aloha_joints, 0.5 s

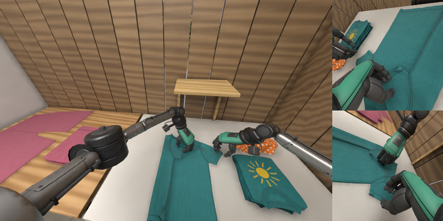R joints 49 54 -49 96 82 -60 -29, 518 -196 871, -1 0 -100, 54 84 0, 23, tips 15 28 124, 21 65 125, 4 66 125, -12 66 122, -28 68 109. L joints 76 3 -77 42 91 -81 -85, 552 -3 829, 11 22 -97, 47 85 25, 22, tips 15 -28 124, 21 -65 126, 4 -65 125, -13 -66 122, -28 -68 109. Torso joints 267. Base. Camera 136 14 1342, 83 13 -54, 15 -99 -2
[1.331, 0.060, -1.346, 0.725, 1.594, -1.409, -1.480, 0.23, 0.015, -0.028, 0.124, 0.021, -0.065, 0.126, 0.004, -0.065, 0.125, -0.013, -0.066, 0.122, -0.028, -0.068, 0.109, 0.850, 0.942, -0.848, 1.683, 1.435, -1.049, -0.513, 0.24, 0.015, 0.028, 0.124, 0.021, 0.065, 0.125, 0.004, 0.066, 0.125, -0.012, 0.066, 0.122, -0.028, 0.068, 0.109, 0.267, 0.000, 0.000, 0.000]

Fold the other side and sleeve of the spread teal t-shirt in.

[1.339, 0.090, -1.322, 0.786, 1.605, -1.421, -1.443, 0.26, 0.015, -0.028, 0.125, 0.021, -0.066, 0.126, 0.004, -0.067, 0.125, -0.013, -0.068, 0.122, -0.028, -0.070, 0.109, 0.850, 0.942, -0.848, 1.683, 1.435, -1.049, -0.513, 0.26, 0.015, 0.027, 0.124, 0.021, 0.067, 0.125, 0.004, 0.066, 0.125, -0.012, 0.068, 0.122, -0.028, 0.070, 0.109, 0.267, 0.000, 0.000, 0.000]
